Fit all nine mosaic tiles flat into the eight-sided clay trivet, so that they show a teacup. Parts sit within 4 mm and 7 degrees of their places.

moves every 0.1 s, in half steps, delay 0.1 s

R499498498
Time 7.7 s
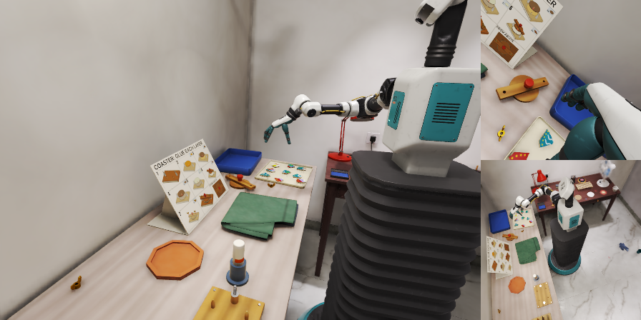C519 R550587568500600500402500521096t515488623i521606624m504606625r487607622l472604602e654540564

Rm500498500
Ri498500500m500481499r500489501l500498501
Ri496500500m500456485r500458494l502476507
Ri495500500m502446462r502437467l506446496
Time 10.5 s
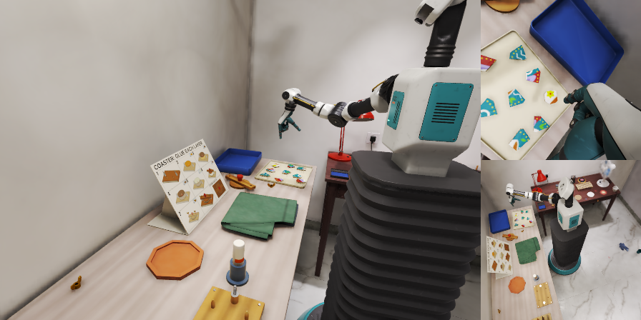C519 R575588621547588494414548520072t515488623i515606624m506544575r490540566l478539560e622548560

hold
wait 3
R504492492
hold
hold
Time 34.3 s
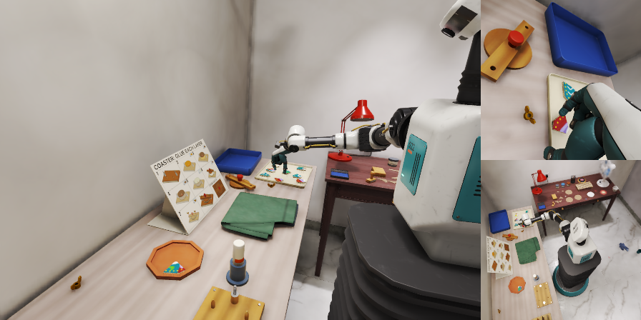C519 R555621556512599499445508583032t515514624i515579625m506543574r490540566l478539559e627559487

R572526540501540504500
R575524540502540506500
R576524539502542506500
R579522540505540506500
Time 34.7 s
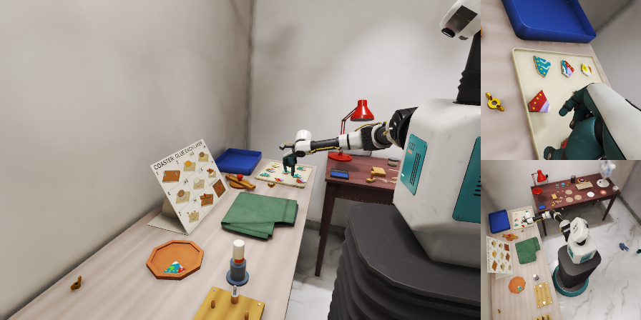C519 R569628565508600496471506596032t515514624i515579625m506543574r490540566l478539559e629558487

R578522538505538506500
R576522535506534508500
R564522526506528508500
R545520515505518503500
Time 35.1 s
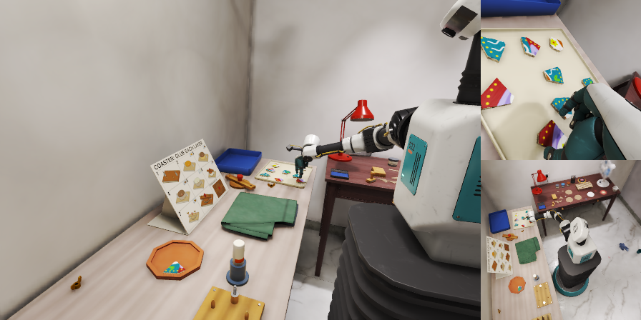C519 R585633574501600498497502600032t515514624i515579625m506543574r490540566l478539559e631559486

R525516506503510500500
R510510500
hold
hold
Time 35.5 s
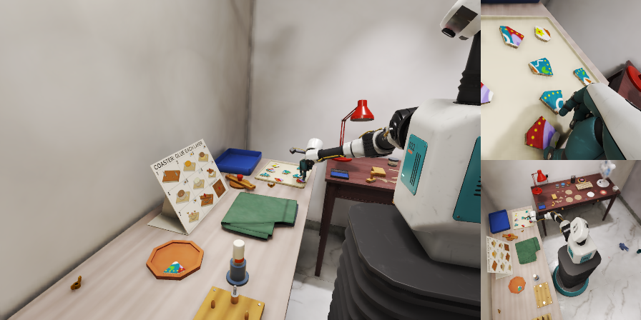C519 R589637576500600499504501600032t515514624i515579625m506543574r490540566l478539559e630564485

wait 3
R501494494
R499494493
hold
R499494496501500502500
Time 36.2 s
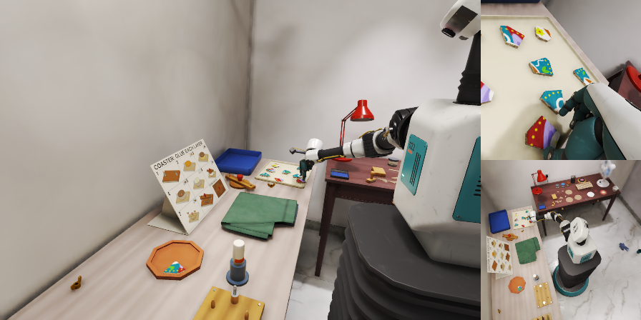C519 R589637576501600499504501600032t515514624i515579625m506543574r490540566l478539559e631564485

hold
hold
R498494491
R496496488
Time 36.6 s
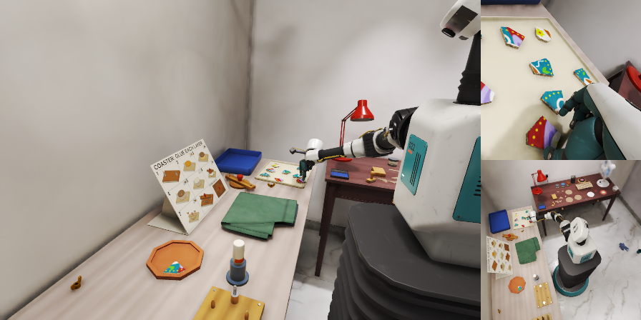C519 R589637576500600500504500600032t515514624i515579625m506543574r490540566l478539559e631563485

R493500488
R493508488
R495514491
R499516493
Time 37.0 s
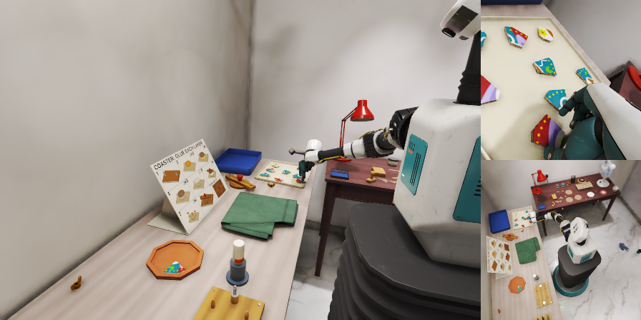C519 R588638574500600500504500600032t515514624i515579625m506543574r490540566l478539559e631564484

R499512496
R499506496
hold
hold
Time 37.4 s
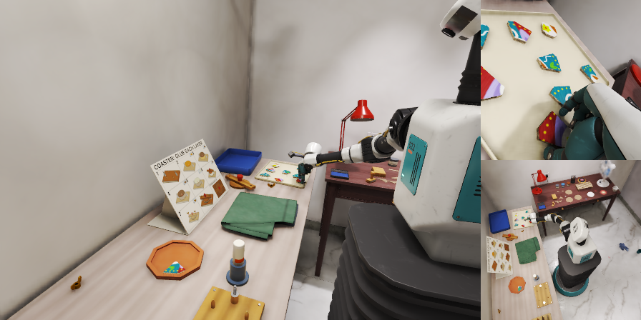C519 R587641574500600500504500600032t515514624i515579625m506543574r490540566l478539559e629569483

hold
Rt500505500i500495500
hold
Rt500505500i500495500
Rt500504500i500495500
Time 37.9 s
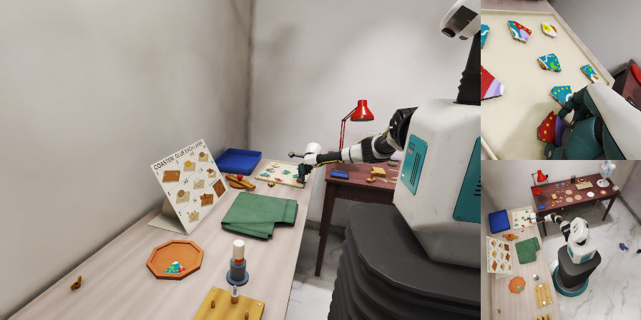C519 R587642574500600500504500600026t515518624i515575625m506543574r490540566l478539559e629569483

Rt500504500i500495500
Ri500494500
Ri500496499
Rt501506499i501493498m500500497r500500497l501500498
hold
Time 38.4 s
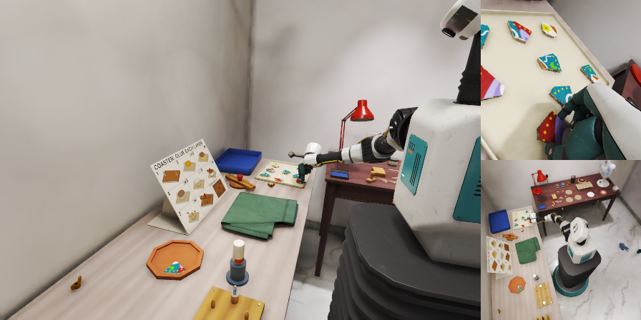C519 R587641574500600500504500600023t515520624i515572626m506543574r490540566l478539559e629569483

Rt501508499i501492499m500500497r500500497l501500497
Rt500508499m500500497r500500497
Rm500500497l500500498
Rm500500497r500500497l500500498
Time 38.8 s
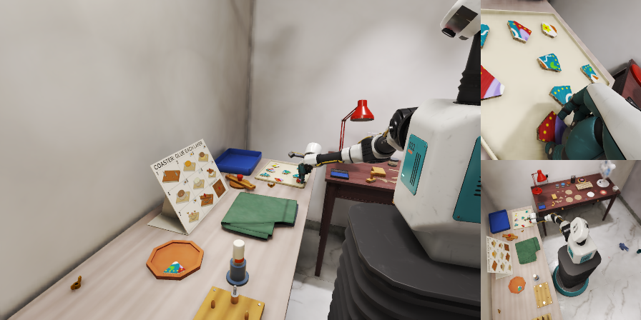C519 R587642574500600500504500600022t515520624i515572625m506543570r490540562l479539556e629569483

R499494496
R495482494m500500497r500501498l500501498
R488470491500498500500
R471458482499492498500
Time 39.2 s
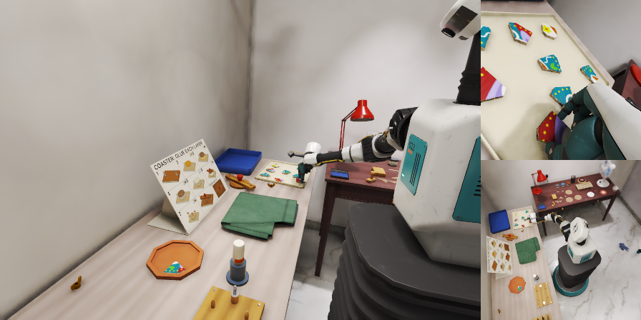C519 R587640574500600500504500600022t515520624i515571625m506543566r490540559l479540554e630568483

R449452471496484498500t501508499m500501499r500501499l500501499
R428452457495476497500
R414454445495468497500
R409460439495464497500
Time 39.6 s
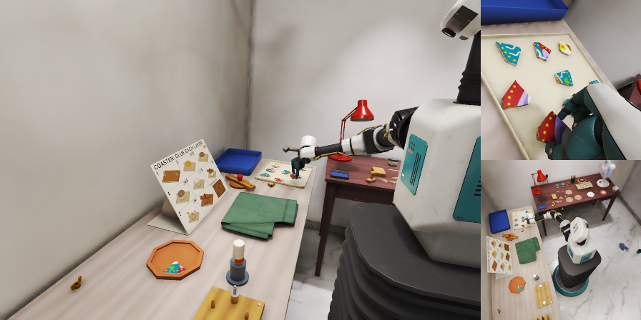C519 R575632567502600497490503599022t515520624i515571625m506544565r490542558l478541552e631560486

R410464433493462498500
R413468431496460498500
R416472428499460498500
R422478426499460498500
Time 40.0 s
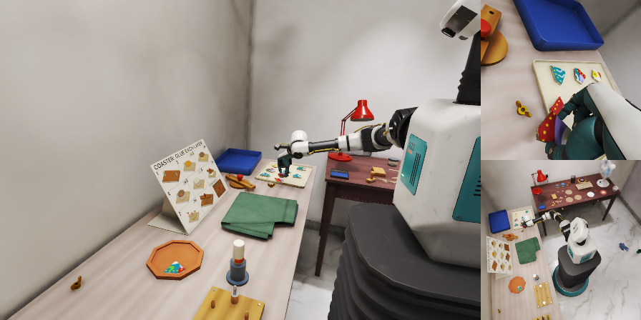C519 R556625554505600495463506593022t515520624i515571625m506544565r490542558l478541552e629559487

R424480422500460500500
R425482417501460502500
R428486414501460502500
R429488413503460500500
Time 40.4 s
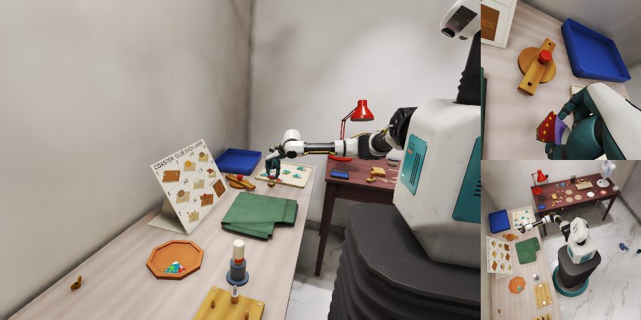C519 R540622538506600498439506579022t515520624i515571625m506544565r490542558l478541552e626566485

R427488410504460502500
R425488411502460503500
R424490410502460503500
R424492410502462503500
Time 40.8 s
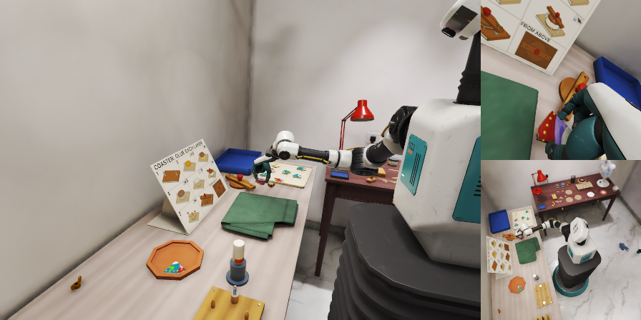C519 R527620523506600501421504561022t515520624i515571625m506544565r490542558l478541552e619579478

R423494408501460504500
R423496411497460502500
R425500414496460501500
R426502415494460499500
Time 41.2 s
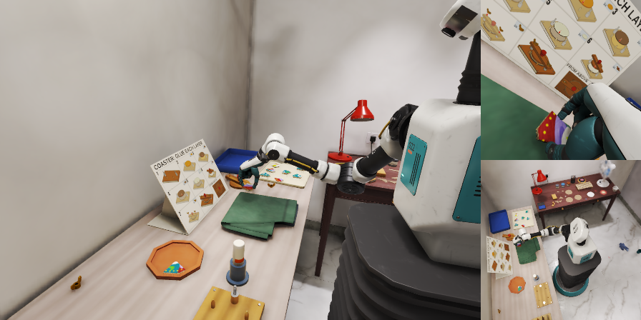C519 R508619502503600502406502533022t515520624i515571625m506544565r490542558l478541552e604592467

R426504415494460499500
R429504416494462499500
R433504415493462501500
R437504412493460501500
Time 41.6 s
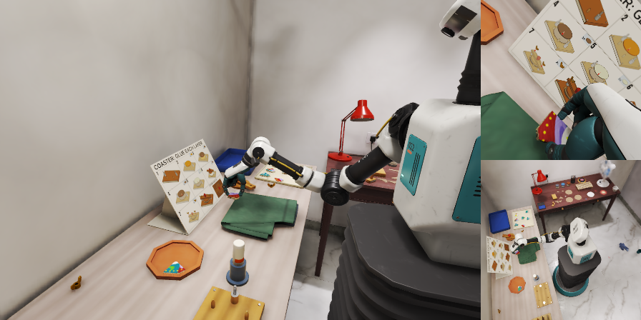C519 R493621485503600499400503505022t515520624i515571625m506544565r490542558l478541552e586597455

R438504411493460501500
R440502410493460501500
R444502409496460501500
R448502404497460502500
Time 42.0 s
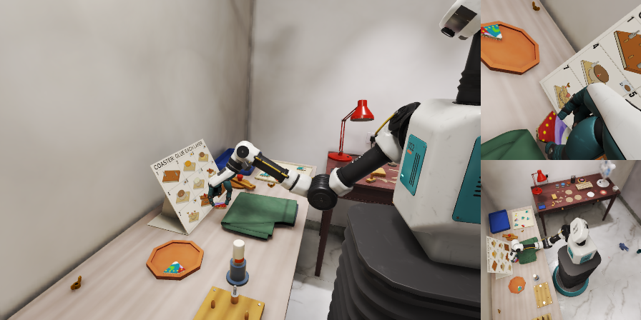C519 R480622467504600495403503476022t515520624i515571625m506544565r490542558l478541552e570596444

R451504401497460502500
R452504400498460504500
R457506399499460506500
R461508396501460504500
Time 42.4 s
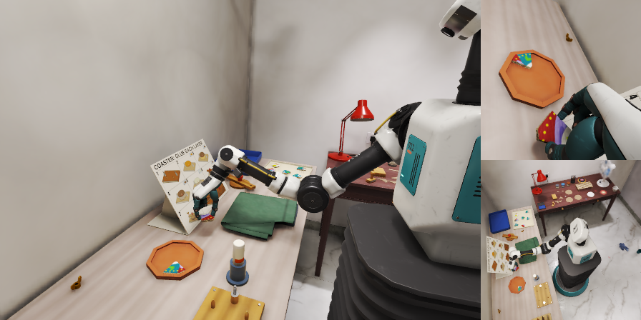C519 R469624447504600494414500449022t515520624i515571625m506544565r490542558l478541552e558592433

R469510395502462503500
R472514393504460505500
R476518394504462505500
R482524405504466505500
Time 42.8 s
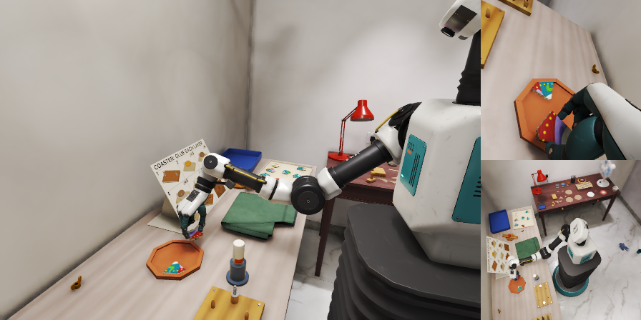C519 R462628426502600497432499427022t515520624i515571625m506544565r490542558l478541552e550587421

R490528422504472505500
R493528449502482503500
R499524473501490502500
R500514490
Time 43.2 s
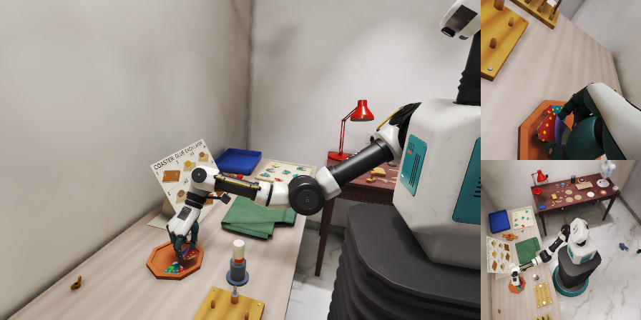C519 R459633412500600499445500416022t515520624i515571625m506544565r490542558l478541552e546582413

R502506496
hold
hold
hold
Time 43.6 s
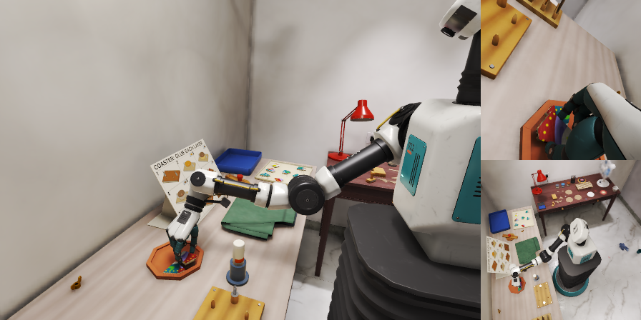C519 R459636411500600499446500416022t515520624i515571625m506544565r490542558l478541552e545582412

hold
hold
hold
R503498500
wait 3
R500502497
R502506496
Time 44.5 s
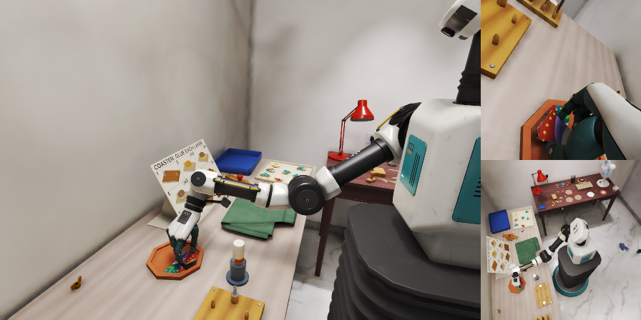C519 R459636412500600499446500416022t515520624i515571625m506544565r490542558l478541552e545582413

R502508496
R503508498
R502504499
R502500499
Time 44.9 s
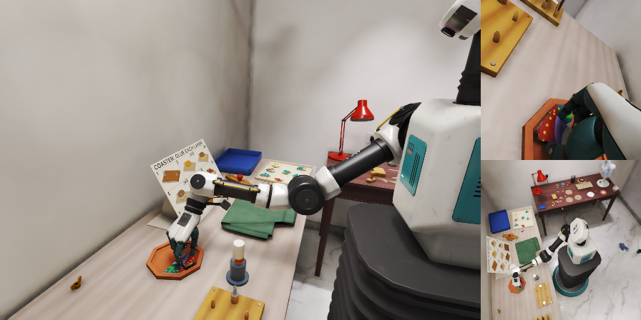C519 R459638411500600499446500416022t515520624i515571625m506544565r490542558l478541552e545582413

R500498497
hold
hold
hold
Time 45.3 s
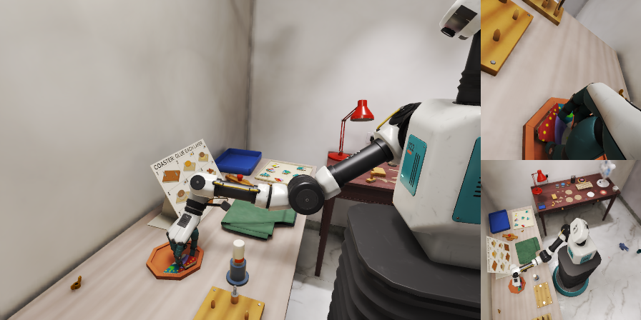C519 R459639411500600499446500416022t515520624i515571625m506544565r490542558l478541552e545582413

Rt500504499i500497499
Rt499500500i500499500
Rt500498500i500502500
Rt500496500i500504500
hold
Rt500498500i500503500m500500502r500500502l500499501
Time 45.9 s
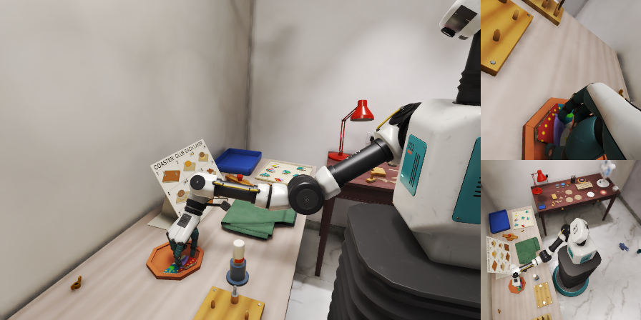C519 R459639411500600499446500416027t515517624i515575625m506544565r490542558l478541552e545582413

Rm500499505r500498503l501498503
Rt500501500m500500506r500497504l501498503
Rm500500506r500498503l501498503
Rm500500504r500500502l500500502
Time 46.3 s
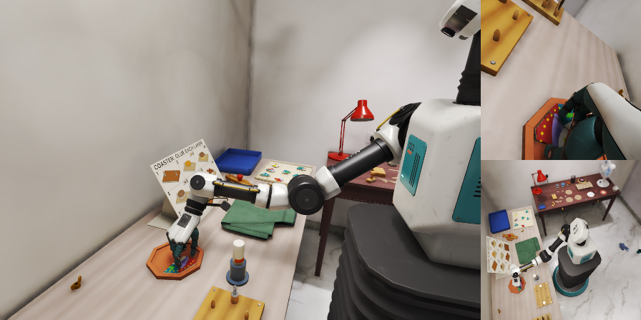C519 R459639411500600499446500416029t515516624i515577625m506544569r490540561l479539555e545582413

R502492499m500500503r500500502l500500502
R502488499
Rr500500502l500500502
R503494498
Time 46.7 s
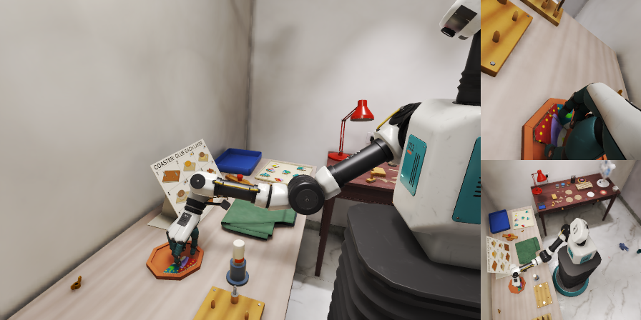C519 R459638411500600499446500416028t515517624i515577625m506544574r491539564l479539557e545582413

Rr500501501
Rr500501501l500500501
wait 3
R500496500
R496498511
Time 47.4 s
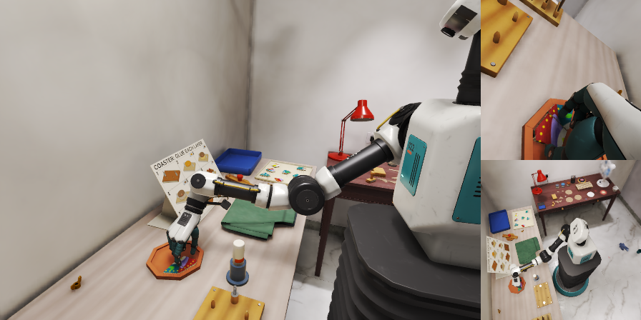C519 R460637411500600499446500416028t515517624i515577625m506544574r491540566l479539560e545582413

R491500525
R489498531
R490498533
R491496530
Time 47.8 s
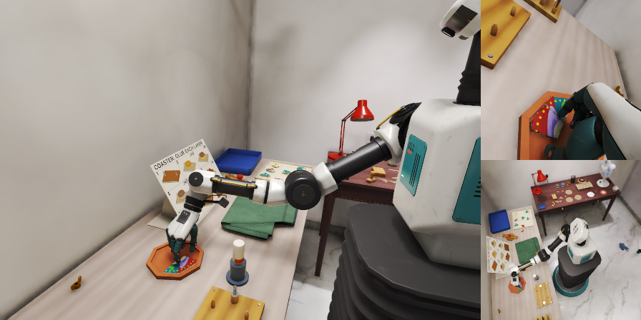C519 R458638416500600499446500416028t515517624i515577625m506544574r491540566l479539560e543579416

R492496529
R495496517
R499500506
R502506499
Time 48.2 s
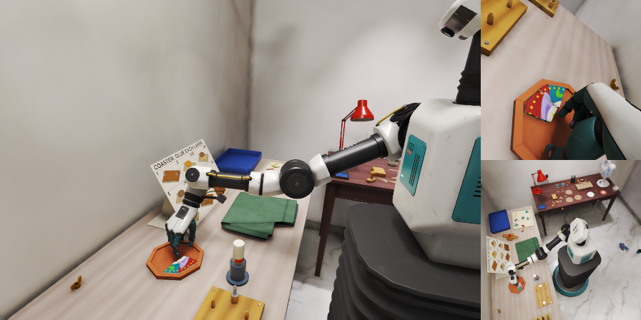C519 R456638421500600499446500416028t515517624i515577625m506544574r491540566l479539560e540573421

R503510498502500499500
R505506496
hold
R508498494
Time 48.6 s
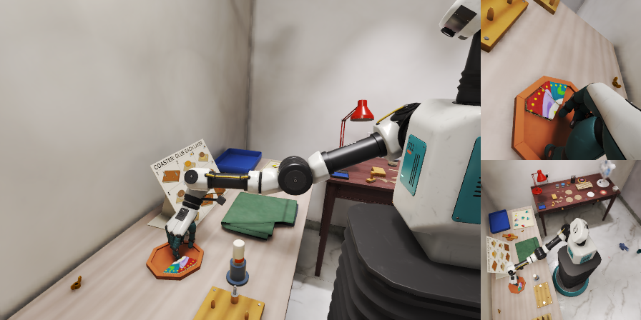C519 R456640422501600500446500416028t515517624i515577625m506544574r491540566l479539560e539571421

hold
R506496495
R506496495
hold
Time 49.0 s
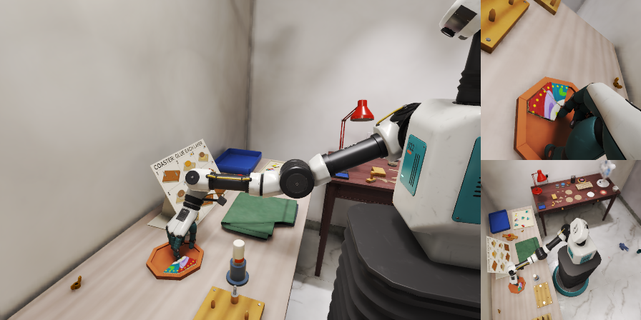C519 R457640421501600500446500416028t515517624i515577625m506544574r491540566l479539560e540573420

R505496496
hold
R503494498
R500486500
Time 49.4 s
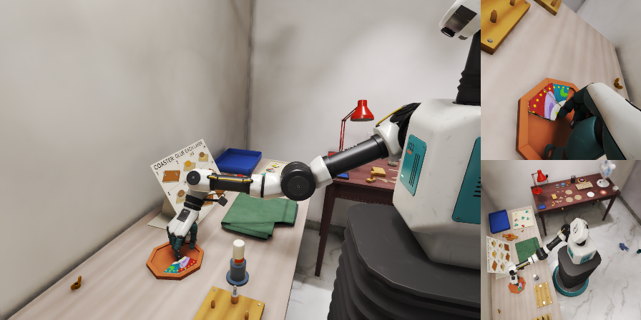C519 R457640421501600500446500416028t515517624i515577625m506544574r491540566l479539560e541575420

R500478500
R500480500
hold
hold
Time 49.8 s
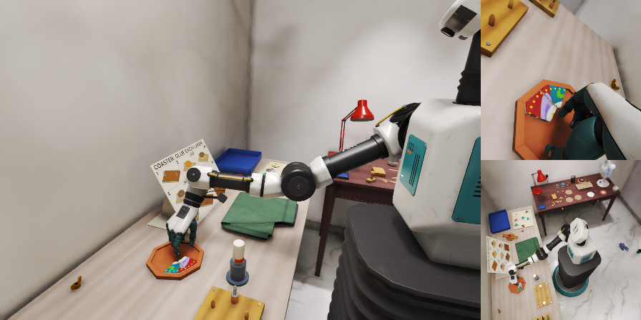C519 R457637421501600500446500416028t515517624i515577625m506544574r491540566l479539560e541575420

hold
R501484502501502502500t500491500i500508500
R505472509500504500500
R514462527500508497500
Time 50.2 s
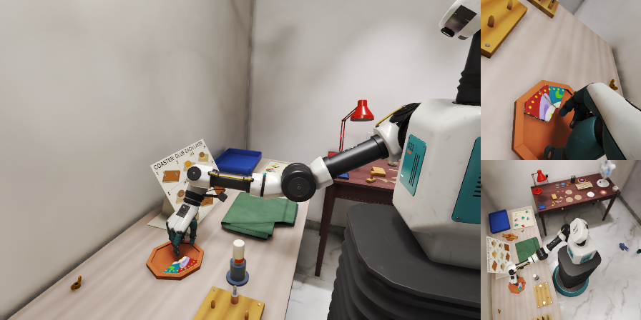C519 R457636422500600500446500416034t515513625i515581626m506544574r491540566l479539560e541576420

R522458551501514494500
R532464577501524492500i500501500
R538470594503530490500
R544478602503532490500
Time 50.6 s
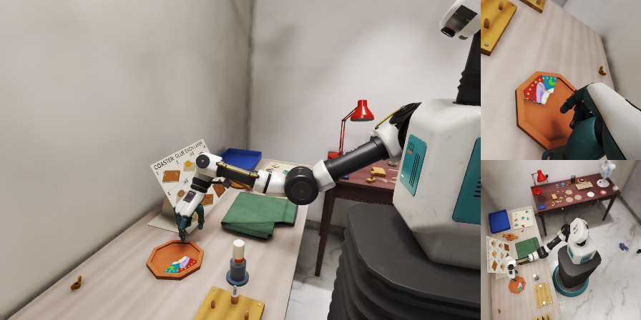C519 R461629432504600500438502422041t515508624i515585625m506544574r491540566l479539560e545580424

R547480605503532490500
R550482603503532490500
R552480599502532493500
R555478599503532495500
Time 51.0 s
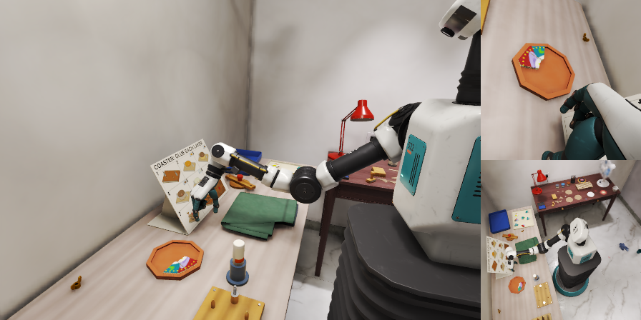C519 R472625456511599500420509441041t515508624i515585625m506544574r491540566l479539560e553585435

R556476598502532496500
R558472597502534499500
R561470594503534500500
R564470592504532502500
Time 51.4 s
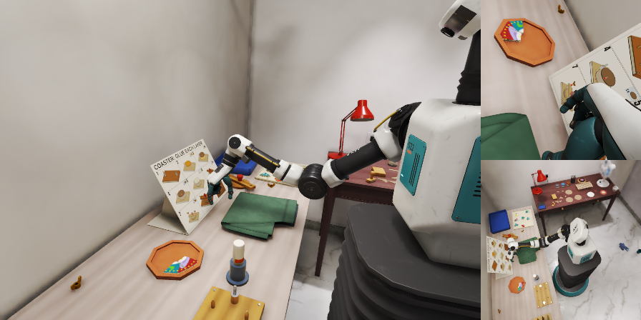C519 R484620477513599498408511461041t515508624i515585625m506544574r491540566l479539560e563588448

R567470592505534503500
R569470588505536503500
R569472588507536502500
R567474589508536504500
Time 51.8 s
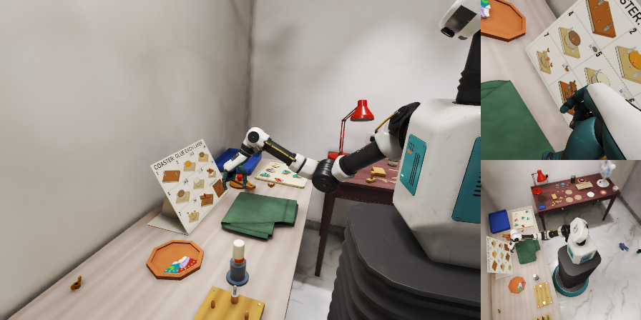C519 R498615496510599499402510486041t515508624i515585625m506544574r491540566l479539560e580588462

R566476591510536503500
R556478581508532501500
R545478571507528502500
R532482551507520502500
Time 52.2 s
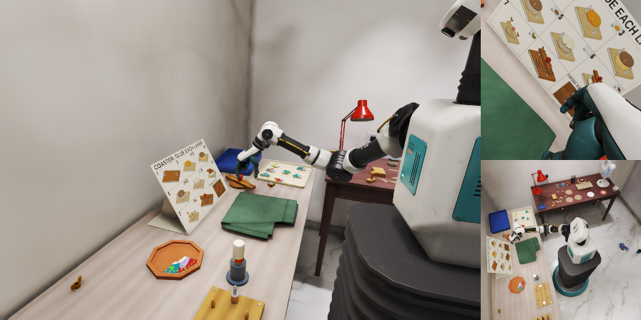C519 R509611512509600502401509508041t515508624i515585625m506544574r491540566l479539560e595583474

R522486531506514501500
R511492514
R504494505501502502500
R502498499
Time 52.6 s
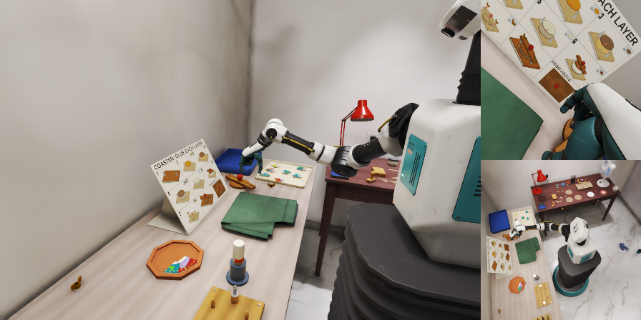C519 R514609520508600504402507519041t515508624i515585625m506544574r491540566l479539560e601580478

hold
hold
hold
B500498499
B499492497
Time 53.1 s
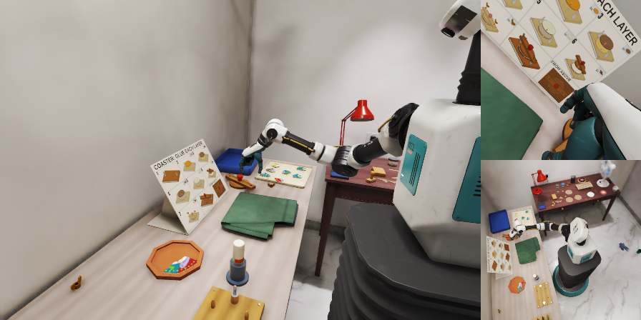C519 R514609520508600504402507519041t515508624i515585625m506544574r491540566l479539560e602579478

B498484495
B498476492
B497469489
B496463487
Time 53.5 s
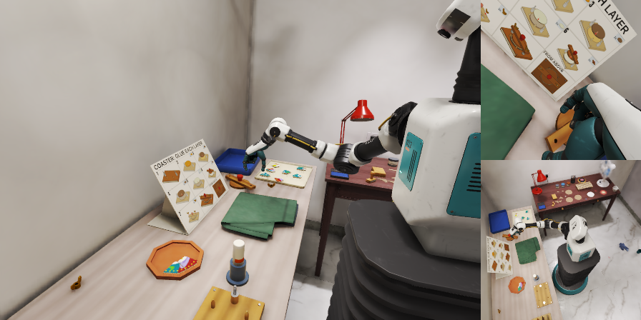C519 R520609529508600504402507521041t515508624i515585625m506544574r491540566l479539560e606579484

B496458486
B496457485
B495456484
B495457485
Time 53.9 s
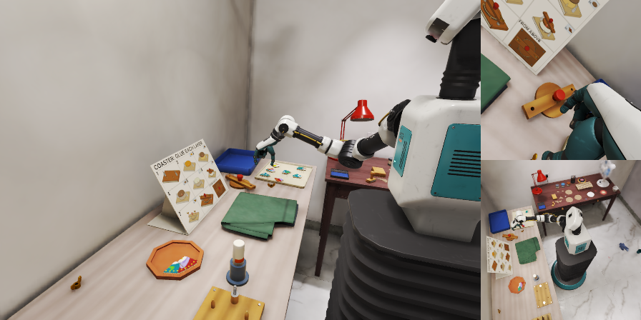C519 R533609551508600504403507525041t515508624i515585625m506544574r491540566l479539560e617579500

B496459486
B497464487
B497470489
B498477492
